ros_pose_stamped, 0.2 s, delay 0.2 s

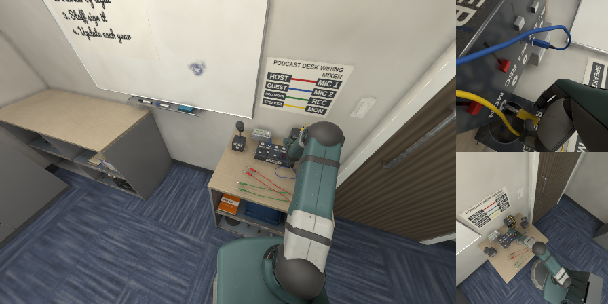R 715 -274 99, 43 -77 -46, 88 48 2, 2, tips 18 33 107, 18 55 110, 7 45 63. Base. Camera 19 172 790, 68 -1 -74, -2 -100 0
pose: {position: {x: 0.7148, y: -0.2742, z: 0.0986}, orientation: {x: 0.438, y: 0.734, z: -0.258, w: 0.450}}
gripper: {position: 0.0023}
thumb: {thumb_x: 0.0181, thumb_y: 0.0329, thumb_z: 0.1071}
index: {index_x: 0.0184, index_y: 0.0553, index_z: 0.1096}
middle: {middle_x: 0.0067, middle_y: 0.0451, middle_z: 0.0625}
base: {forward: 0.0000, left: 0.0000, turn_left: 0.000}

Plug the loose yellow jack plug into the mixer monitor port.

pose: {position: {x: 0.7138, y: -0.2742, z: 0.0925}, orientation: {x: 0.439, y: 0.734, z: -0.259, w: 0.449}}
gripper: {position: 0.0000}
thumb: {thumb_x: 0.0198, thumb_y: 0.0441, thumb_z: 0.1009}
index: {index_x: 0.0222, index_y: 0.0393, index_z: 0.0999}
middle: {middle_x: 0.0067, middle_y: 0.0451, middle_z: 0.0624}
base: {forward: -0.0001, left: 0.0000, turn_left: 0.000}
